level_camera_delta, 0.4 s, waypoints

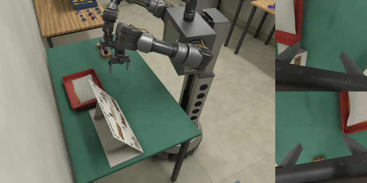R -209 863 1231, -9 99 -5, -89 -10 -44, 110. L -121 862 1050, -10 99 -5, 89 11 43, 110. Base. Camera 1032, 0 71 70, 100 0 0

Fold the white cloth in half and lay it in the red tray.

R505498503501500498500 L505497504502500498500 B500500500
